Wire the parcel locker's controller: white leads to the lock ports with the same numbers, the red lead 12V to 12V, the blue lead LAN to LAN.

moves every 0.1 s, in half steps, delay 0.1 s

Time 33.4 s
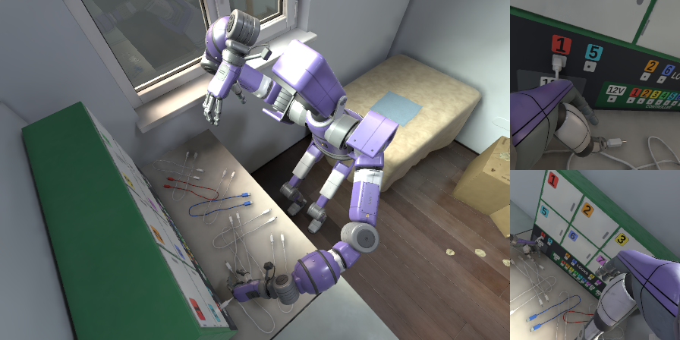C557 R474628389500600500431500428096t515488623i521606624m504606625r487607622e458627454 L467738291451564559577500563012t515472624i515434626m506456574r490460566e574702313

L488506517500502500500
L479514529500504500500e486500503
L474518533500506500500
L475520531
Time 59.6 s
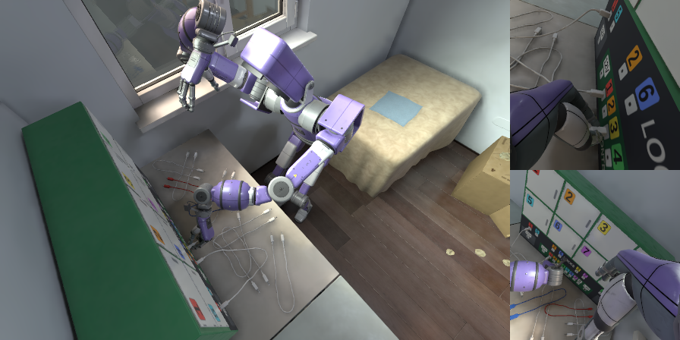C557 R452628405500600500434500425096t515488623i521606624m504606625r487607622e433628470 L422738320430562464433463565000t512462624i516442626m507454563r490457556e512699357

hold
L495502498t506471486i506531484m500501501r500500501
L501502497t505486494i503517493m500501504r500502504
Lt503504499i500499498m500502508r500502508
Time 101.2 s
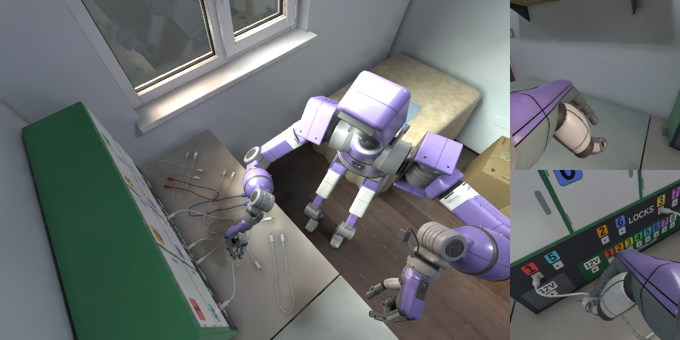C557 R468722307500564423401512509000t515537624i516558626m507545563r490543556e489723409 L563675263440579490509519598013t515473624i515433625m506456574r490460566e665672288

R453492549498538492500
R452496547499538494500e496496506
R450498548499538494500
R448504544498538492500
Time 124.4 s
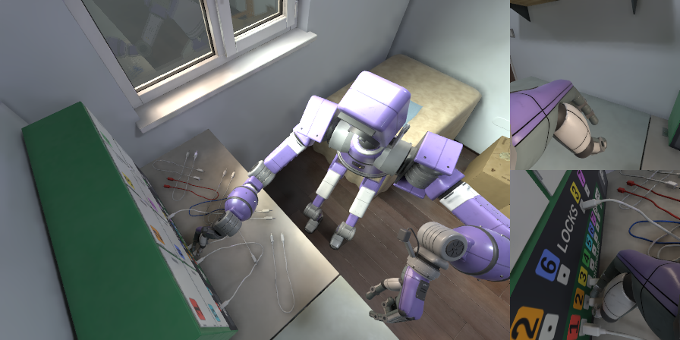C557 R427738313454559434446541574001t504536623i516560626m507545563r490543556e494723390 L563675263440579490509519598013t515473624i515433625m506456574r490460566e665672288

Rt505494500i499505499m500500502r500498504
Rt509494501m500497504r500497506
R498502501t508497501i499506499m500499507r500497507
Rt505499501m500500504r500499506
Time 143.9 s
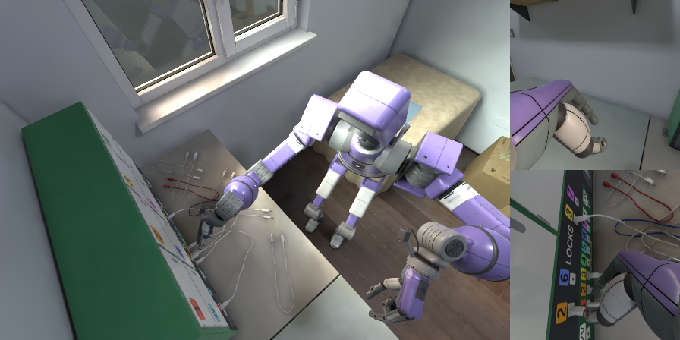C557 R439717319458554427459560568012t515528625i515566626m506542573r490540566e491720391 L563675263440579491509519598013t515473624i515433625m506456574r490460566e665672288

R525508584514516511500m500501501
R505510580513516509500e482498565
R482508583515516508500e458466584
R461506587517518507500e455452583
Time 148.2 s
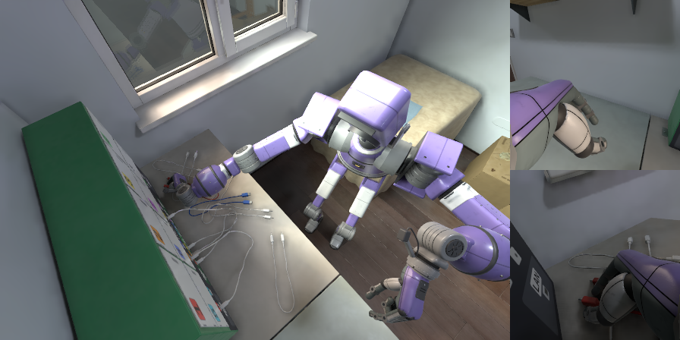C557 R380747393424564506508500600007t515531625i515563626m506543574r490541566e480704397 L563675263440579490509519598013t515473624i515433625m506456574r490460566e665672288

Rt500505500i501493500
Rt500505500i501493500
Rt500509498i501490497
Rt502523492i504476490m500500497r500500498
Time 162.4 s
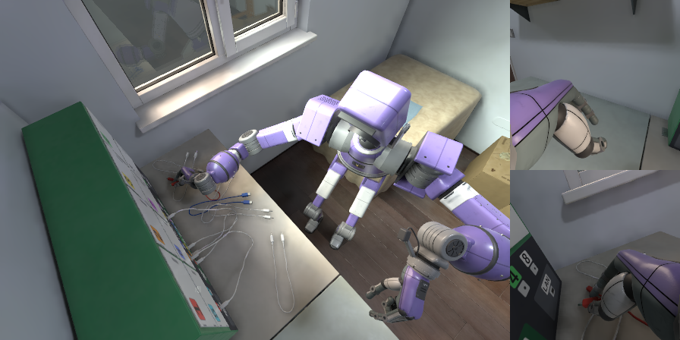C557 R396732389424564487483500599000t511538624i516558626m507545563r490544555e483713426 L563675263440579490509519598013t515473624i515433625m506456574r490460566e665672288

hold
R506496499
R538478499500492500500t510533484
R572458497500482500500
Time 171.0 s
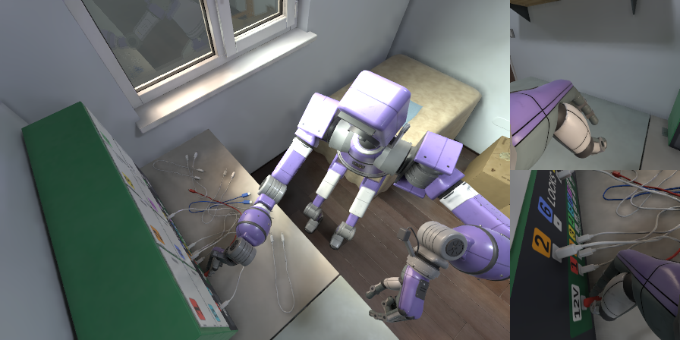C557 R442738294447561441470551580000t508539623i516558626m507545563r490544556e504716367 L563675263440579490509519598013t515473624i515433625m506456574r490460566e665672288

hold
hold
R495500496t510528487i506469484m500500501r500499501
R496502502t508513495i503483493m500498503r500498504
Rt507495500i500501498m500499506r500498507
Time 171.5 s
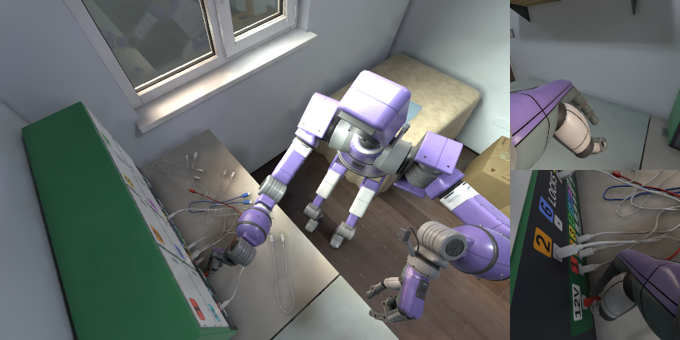C557 R442738294447561441470551580000t509539623i516558626m507545563r490543556e504716366 L563675263440579490509519598013t515473624i515433625m506456574r490460566e665672288

Rt506489501i499507500m500499510r500500507
Rt506489501i498509500r500499507
Rt503491501i498508501r500499507
Rt500497500i499502500
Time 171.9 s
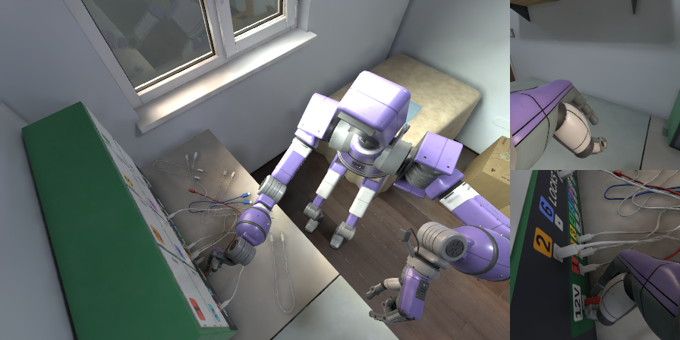C557 R442738294448561440469552580009t515530624i516564625m507543572r490542564e504717367 L563675263440579490509519598013t515473624i515433625m506456574r490460566e665672288

Rr500499504
Rt500501500
Ri500499500r499500500
R501498502r500500499
R507492510r500500498
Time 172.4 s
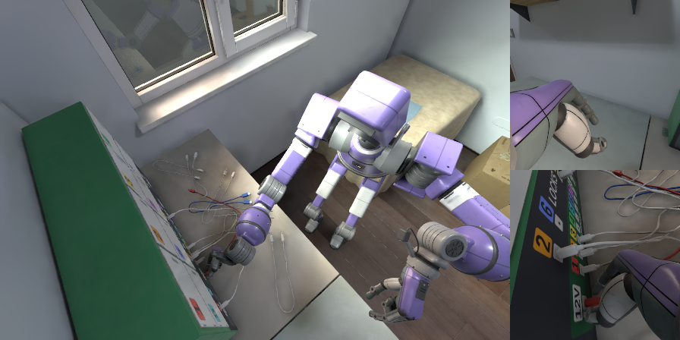C557 R442738294448561440469552580012t515527624i515566625m507543574r490540569e504717367 L563675263440579490509519598013t515473624i515433625m506456574r490460566e665672288

R515484517500498500500r500500498
R518478522502490499500
R517476525504480500500r500501499
R515476526506472499500
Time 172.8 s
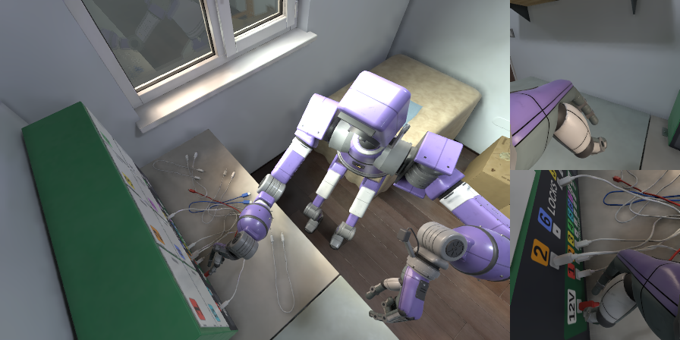C557 R445734299452562438464551578012t515527624i515566625m507543574r490540567e503720372 L563675263440579491509519598013t515473624i515433625m506456574r490460566e665672288

R514478524506466499500r500500499
R512480523508464498500
R510480520508464498500e474502542
R510480520508462498500
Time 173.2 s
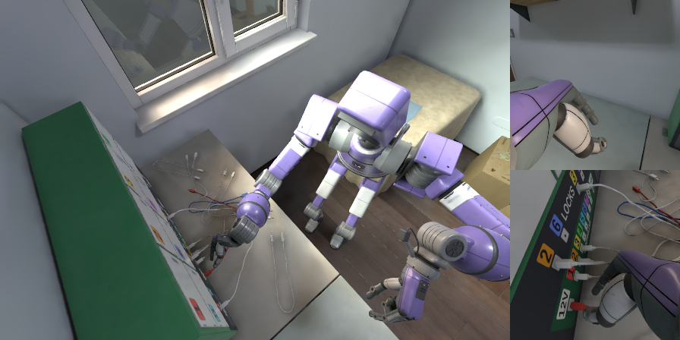C557 R449730303469566431445547569012t515527624i515566625m507543574r490540566e498723381 L563675263440579491509519598013t515473624i515433625m506456574r490460566e665672288

R510482520506462499500
R507482519507462501500
R506484517507464501500
R508482516507464501500
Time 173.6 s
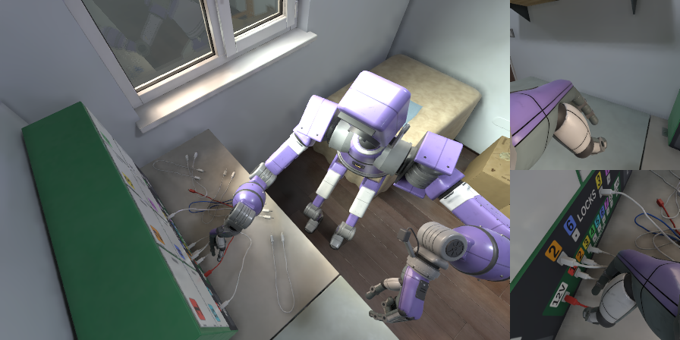C557 R451726307489569429428544554012t515527624i515566625m507543574r490540566e494722388 L563675263440579491509519598013t515473624i515433625m506456574r490460566e665672288

R509482518505462502500
R507484519506462504500
R505484520506462504500
R504484521506464504500e478484536
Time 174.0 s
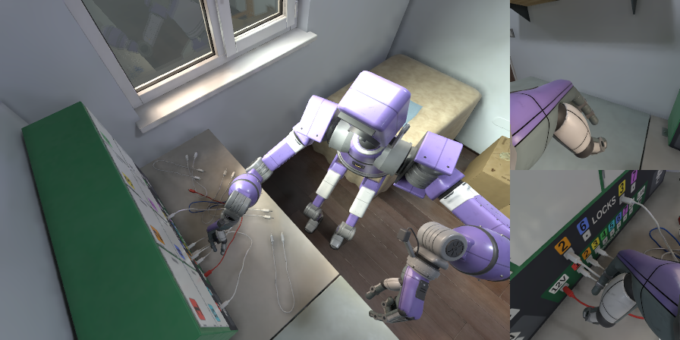C557 R453723311504572431416540537012t515527624i515566625m507543574r490540566e491721393 L563675263440579491509519598013t515473624i515433625m506456574r490460566e665672288

R503484523506462504500
R500484527506462504500
R497484533506464504500
R490482547506466504500
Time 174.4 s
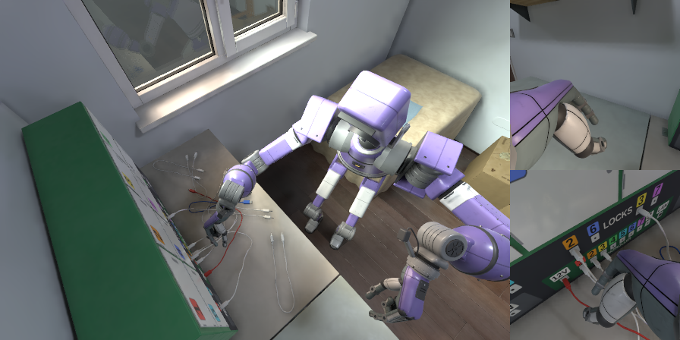C557 R454720317522576439407536512012t515527624i515566625m507543574r490540566e486718403 L563675263440579491509519598013t515473624i515433625m506456574r490460566e665672288

R483482563507468505500
R467486577513468507500
R456492585515468508500
R451498581515468508500
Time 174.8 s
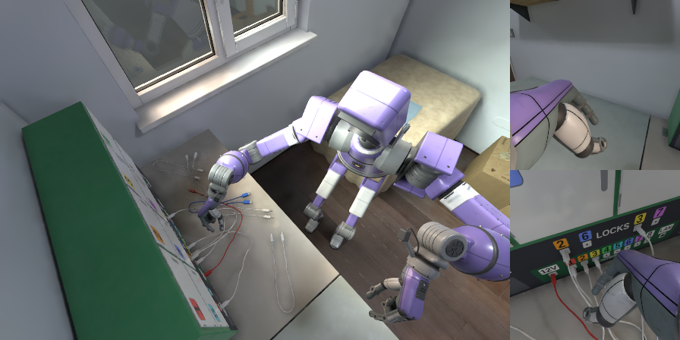C557 R449717333531582452405531493012t515527624i515566625m507543574r490540566e482713415 L563675263440579491509519598013t515473624i515433625m506456574r490460566e665672288

R450498577516468510500
R453500571517468512500
R457500565516468514500
R459500561516468514500
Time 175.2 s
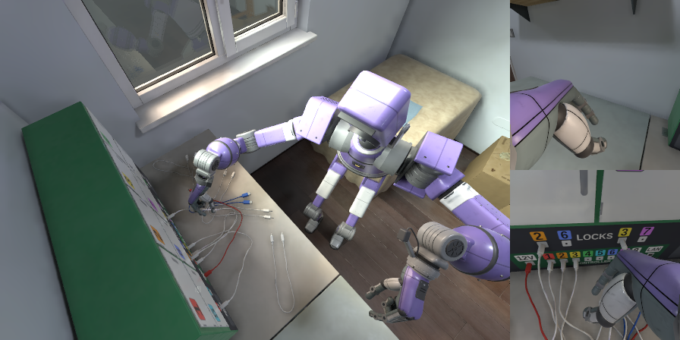C557 R440717347534588467407527476012t515527624i515566625m507543574r490540566e480708423 L563675263440579491509519598013t515473624i515433625m506456574r490460566e665672288

R461500560514468515500
R464500557514468515500
R464500557513468516500
R465500554513468516500
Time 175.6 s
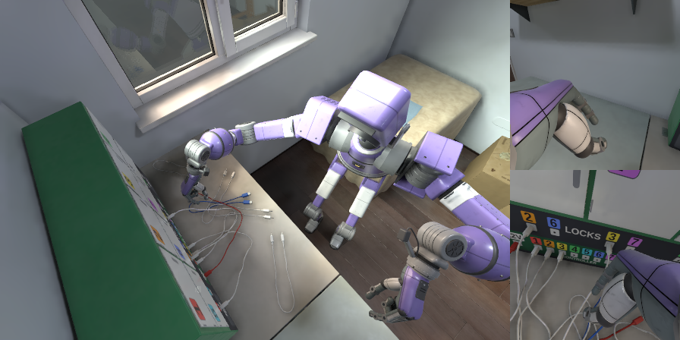C557 R431717361528595486413519454012t515527624i515566625m507543574r490540566e479701432 L563675263440579491509519598013t515473624i515433625m506456574r490460566e665672288

R466500553511468517500
R465502556511466517500
R466502557509468518500
R466502557509468518500
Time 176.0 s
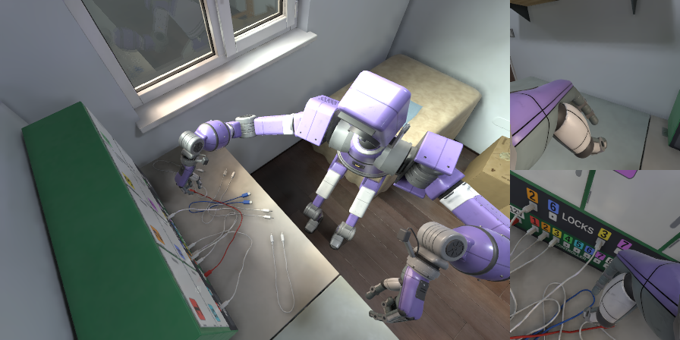C557 R423718374518598499424513436012t515527624i515566625m507543574r490540566e480697439 L563675263440579491509519598013t515473624i515433625m506456574r490460566e665672288

R465502558507468519500
R464506561507468519500
R465512563505468520500
R464518566505466520500
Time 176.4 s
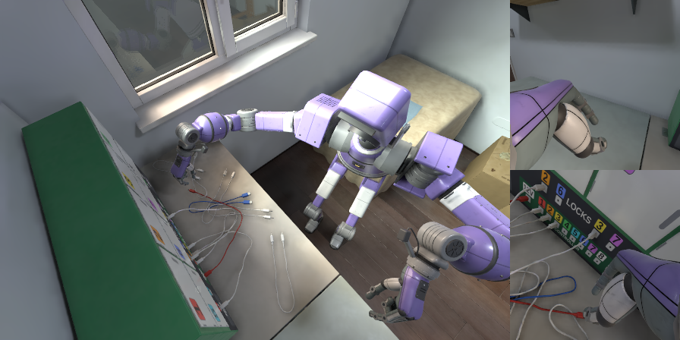C557 R416718385506600506438508422012t515527624i515566625m507543574r490540566e481695443 L563675263440579491509519598013t515473624i515433625m506456574r490460566e665672288

R464526570505466520500
R465540572504468521500
R466554569501470520500
R472560559502474517500
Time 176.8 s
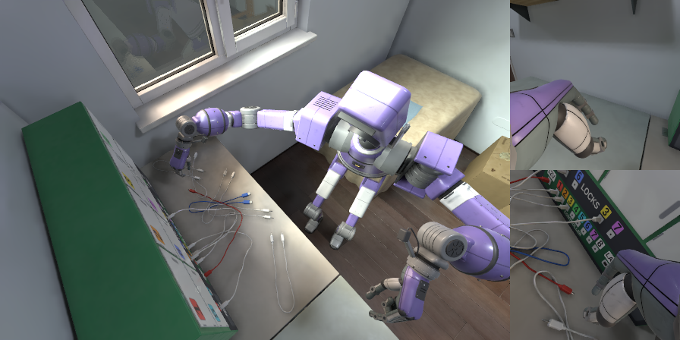C557 R408725400490599507457502410012t515527624i515566625m507543574r490540566e483696448 L563675263440579491509519598013t515473624i515433625m506456574r490460566e665672288

R480560544502480513500
R489550526
R495536512
R499520503
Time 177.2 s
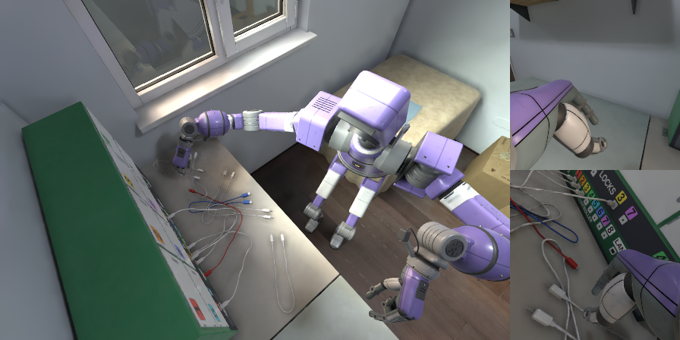C557 R403737408482598506468500405012t515527624i515566625m507543574r490540566e486702449 L563675263440579490509519598013t515473624i515433625m506456574r490460566e665672288

hold
hold
hold
R511504495
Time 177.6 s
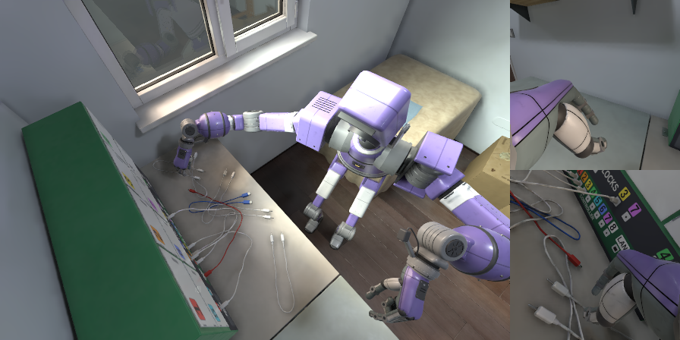C557 R403738408482598506468500405012t515527624i515566625m507543574r490540566e486703449 L563675263440579490509519598013t515473624i515433625m506456574r490460566e665672288

R525510487501498502500
R537518484
R540522482
R531526486
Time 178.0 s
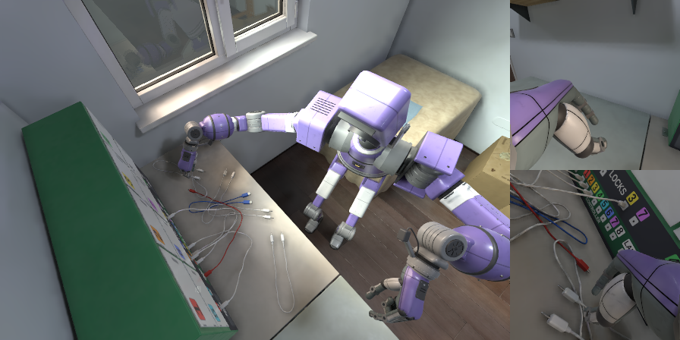C557 R409741405481598506468500405012t515527624i515566625m507543574r490540566e489706451 L563675263440579490509519598013t515473624i515433625m506456574r490460566e665672288

R519526493
R509524495
R502518499
R500512500
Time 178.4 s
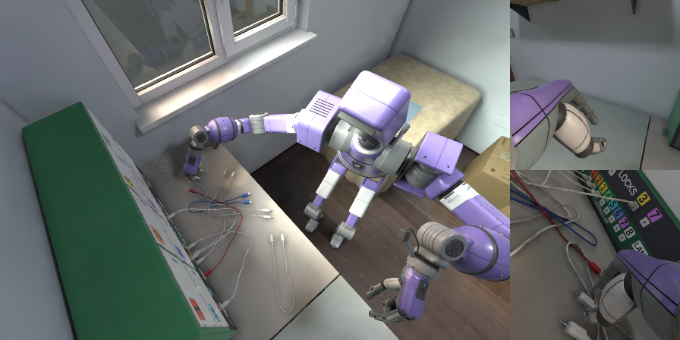C557 R413746404481598506468500405012t515527624i515566625m507543574r490540566e493711452 L563675263440579490509519598013t515473624i515433625m506456574r490460566e665672288

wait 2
Rt500502500i501497500
Rt500505500i501495500
hold
Rt500504500i500495500
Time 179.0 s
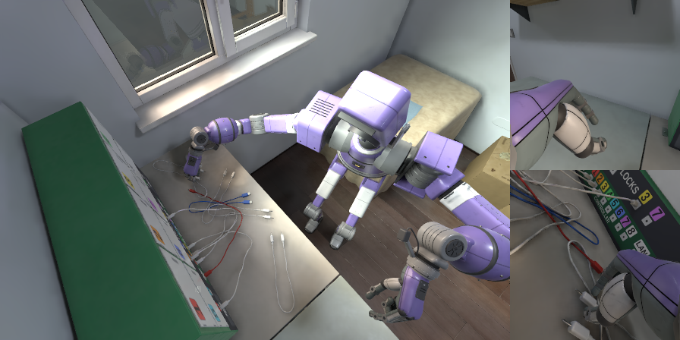C557 R413747404481598506468500405008t515530624i516563626m507543574r490540566e493711452 L563675263440579490509519598013t515473624i515433625m506456574r490460566e665672288

Rt500504500i500495500
Rt500504500i501494500
Rt500499500i501494500
Ri501493500
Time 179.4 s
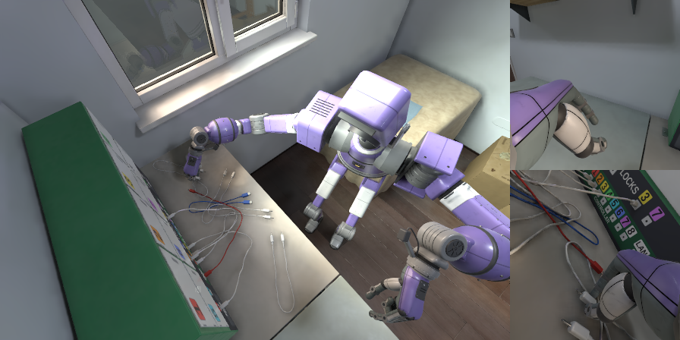C557 R413747404481598506468500405002t516534625i516559626m507543574r490540566e493711452 L563675263440579490509519598013t515473624i515433625m506456574r490460566e665672288

Rt500508498i501491497
Rt502522493i504479491m500500498r500501498
Rt503534486i506469483m500500497r500500497
Rt504535484i506467481m500500497
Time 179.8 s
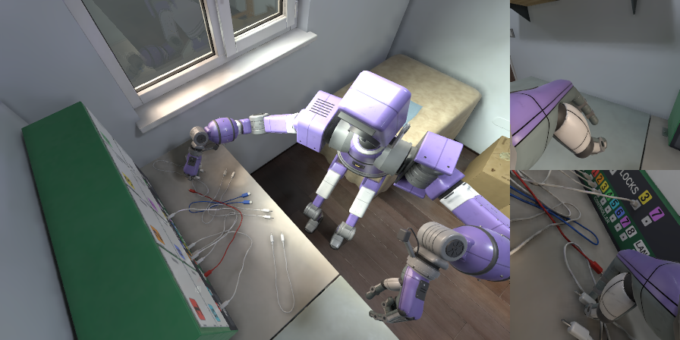C557 R413747404481598506468500405001t515534624i517556626m507543573r490540565e493711452 L563675263440579490509519598013t515473624i515433625m506456574r490460566e665672288

Rm500500497r500500497
Rm500500497r500500497
Rt507534484m500500497
Rt507535484m500500497r500501497
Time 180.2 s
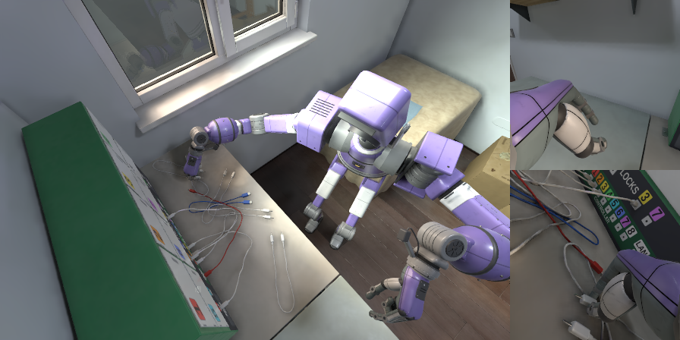C557 R413747404481598506468500405000t512535624i516555626m507543569r490540561e493711452 L563675263440579490509519598013t515473624i515433625m506456574r490460566e665672288

hold
Ri507467482m500500497r500501497
hold
R500500500500504500500
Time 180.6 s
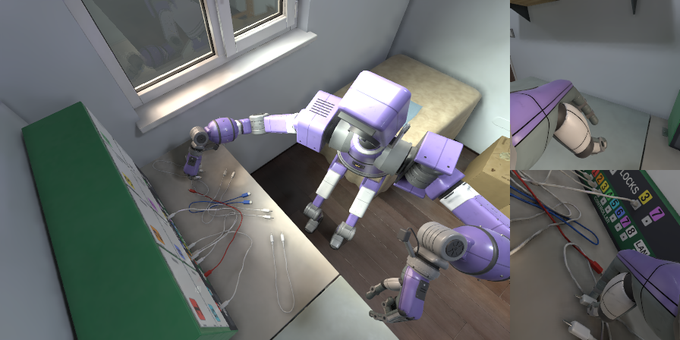C557 R413747404481598506468500405000t512535624i516555626m507543566r490541558e493711452 L563675263440579490509519598013t515473624i515433625m506456574r490460566e665672288

R500498500500510500500i507466481m500501498r500501498
R499496498500518500500
R499494498500524500500
R499492498500532500500
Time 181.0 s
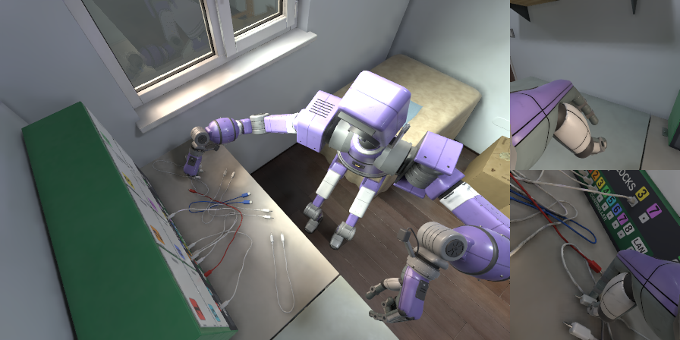C557 R413746404482598508462500408000t511536624i516556626m507544564r490542556e494712453 L563675263440579490509519598013t515473624i515433625m506456574r490460566e665672288

R499490498500536500500
R499492498501538502500
R499494498501538502500
R499496498498538501500
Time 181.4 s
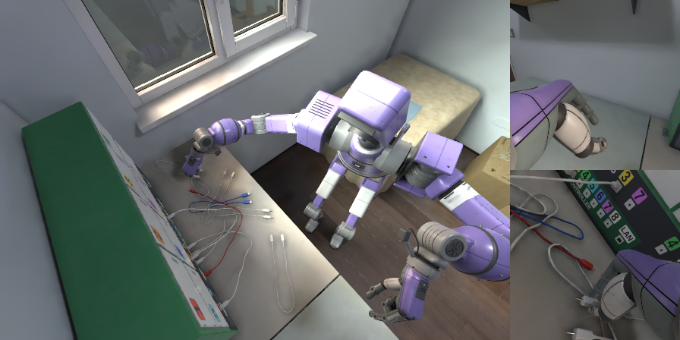C557 R412744404484598513437500422000t510536624i517555626m507544563r490542556e495713454 L563675263440579490509519598013t515473624i515433625m506456574r490460566e665672288

R499496498498536501500
R500498500500538500500
R500502500500538500500
R497506499500538500500
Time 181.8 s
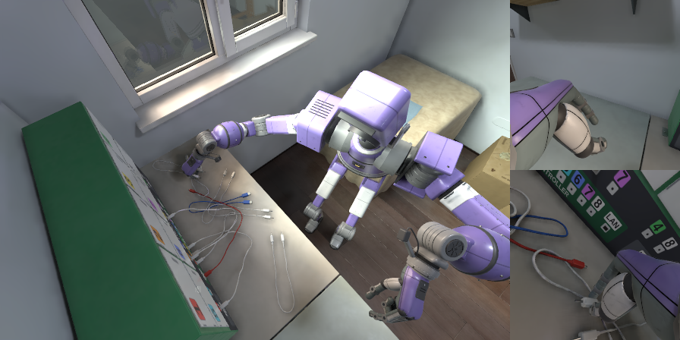C557 R412744404487598516421499439000t508536624i517555626m507544563r490542556e496715453 L563675263440579490509519598013t515473624i515433625m506456574r490460566e665672288

R497506499500538500500
R499506498500538500500
R499508498500536500500t513534484m500501499r500501500
R500508500500532500500
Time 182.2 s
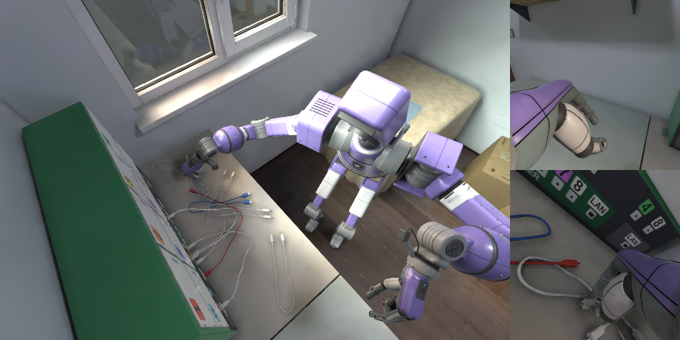C557 R412745403493598519406499467000t506537623i517554626m507544563r490542556e494717448 L563675263440579490509519598013t515473624i515433625m506456574r490460566e665672288

R500508500500528500500
R500506500500522500500t516534484i506468482
R500506500502514499500t513534485
R500506500502506499500
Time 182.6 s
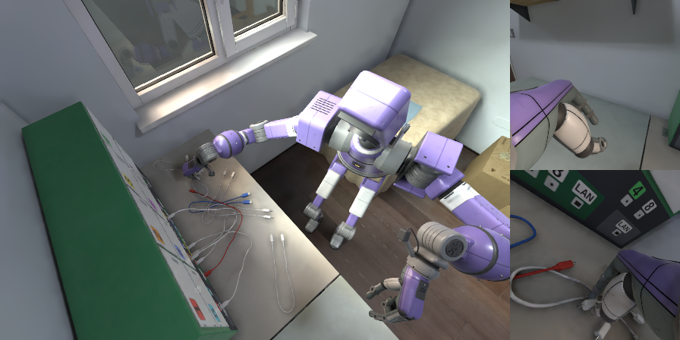C557 R412746403496598519401499485000t506536623i517554626m507545562r490543556e493718445 L563675263440579490509519598013t515473624i515433625m506456574r490460566e665672288

hold
Ri506467482
hold
hold
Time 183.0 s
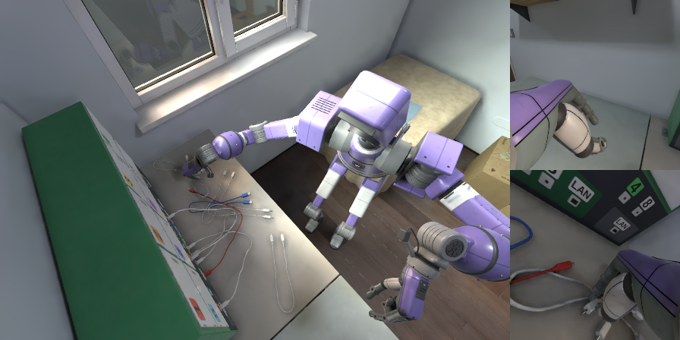C557 R412747403497598520401499487000t498544620i519543622m507545562r490543556e493718445 L563675263440579490509519598013t515473624i515433625m506456574r490460566e665672288

R500500500500500500500t516516493i502493495
Rt509509496i500501501
R498498501496500500500t508503500i498507505
R499498503490500498500t507498502i498510507
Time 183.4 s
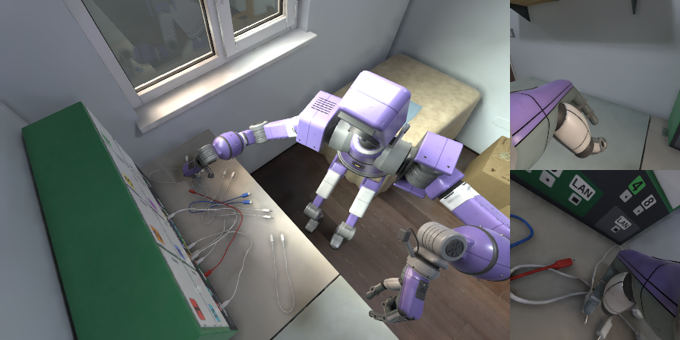C557 R412747403497598520401499487000t510558616i522526612m507547562r490543556e493718445 L563675263440579490509519598013t515473624i515433625m506456574r490460566e665672288

R500500504485500497500t505494504i497512508
R500502504479500497500t505492505i498514508
R498504505471500497500t506491505i499514508
R498506505468500494500t506493504
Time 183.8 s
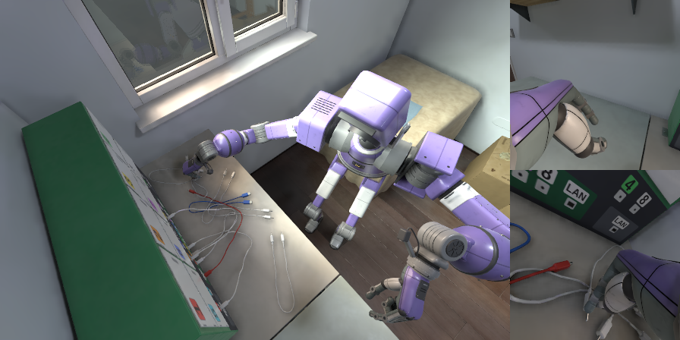C557 R412746404498600510401499487000t510555618i521530616m507547563r490543556e495719446 L563675263440579490509519598013t515473624i515433625m506456574r490460566e665672288

R499506507466500495500t506493504
R500508509464500496500i498512506m500499500
R500510509463500494500t507492505i497515507m500498503r500499503
R499510507463500494500i497516507m500498506r500498506
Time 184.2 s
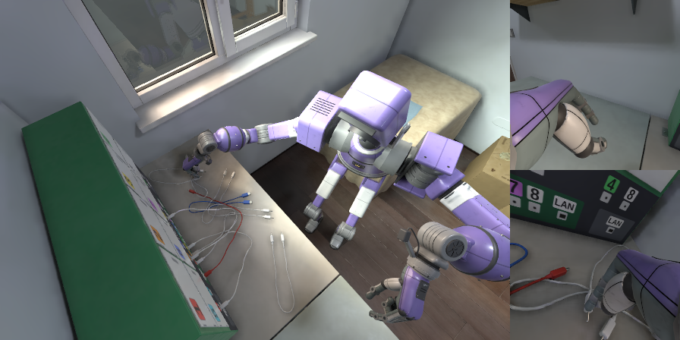C557 R412746404502598481401499487000t507551620i520534618m507546563r490543556e500724447 L563675263440579491509519598013t515473624i515433625m506456574r490460566e665672288

R499510507464500496500t508492504i497516507m500498507r500498507
R501512506464500496500m500499507r500498506
R501514506463500494500t508494503m500499506r500499504
R500514504463500494500
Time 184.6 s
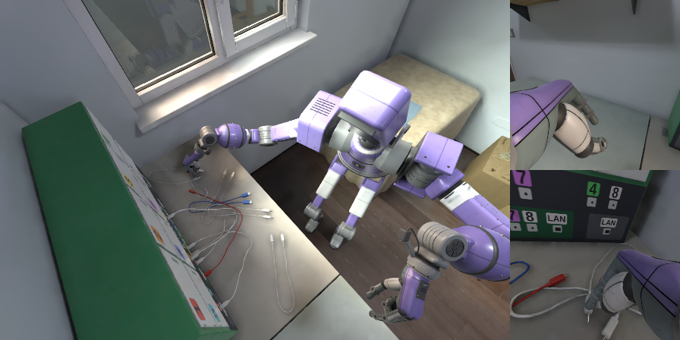C557 R412746405504591459401499487000t507549622i519536620m507544569r490541563e502727446 L563675263440579491509519598013t515473624i515433625m506456574r490460566e665672288

R500516504463500494500
R502516504463498494500m499500502r500500501
R501516502468498494500
R500516500473500496500
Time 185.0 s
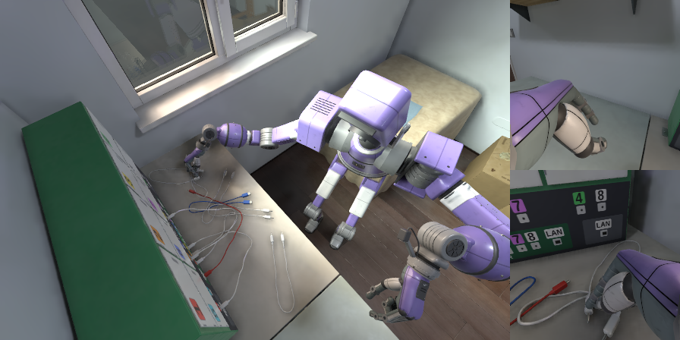C557 R412746405508577436401499487000t507547622i519538621m506543572r490540565e503729444 L563675263440579490509519598013t515473624i515433625m506456574r490460566e665672288

R500516500480500497500
R502514499486500498500
R502514499492500497500
hold
